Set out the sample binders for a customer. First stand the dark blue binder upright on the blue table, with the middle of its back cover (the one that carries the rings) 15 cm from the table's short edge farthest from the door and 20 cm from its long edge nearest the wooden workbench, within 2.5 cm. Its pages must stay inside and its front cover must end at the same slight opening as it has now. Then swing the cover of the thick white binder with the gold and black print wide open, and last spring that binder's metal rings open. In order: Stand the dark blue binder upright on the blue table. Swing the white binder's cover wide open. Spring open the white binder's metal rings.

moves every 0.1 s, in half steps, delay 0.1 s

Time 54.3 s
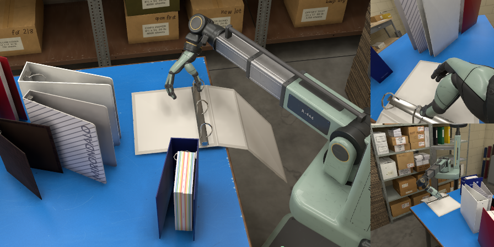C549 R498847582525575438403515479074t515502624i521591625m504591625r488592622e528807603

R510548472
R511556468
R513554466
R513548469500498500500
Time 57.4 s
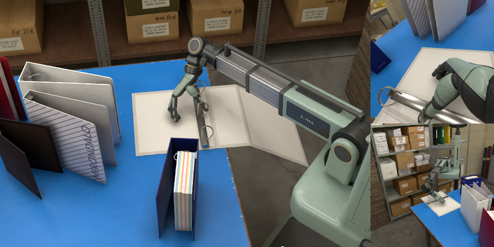C549 R502863573533573440406525479095t515491624i521601625m504601625r492592622e527819594

Rt502499500r481525494
Rr479525494
R507532498498498487500r478525493
R511534499498498490500r477526493
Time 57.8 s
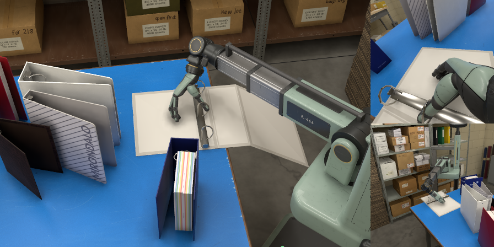C549 R502863573532573440405525480094t516492624i521601625m505601625r493594622e528819594

R517534499496498492500r476526492
R520534498496498492500t500497499m499500500r474526492
R521534500496500492500
R523534501496500492500t500493498
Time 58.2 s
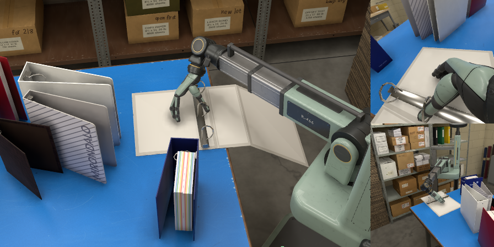C549 R504864573530574440405522479091t516496625i521601625m506604625r495602620e530820594

R523534501496500492500t500489497
R524534499499500492500t500486496r472515494
R521534500t499482495m498496501r472513495
R517532499500500487500t499478494r472510496
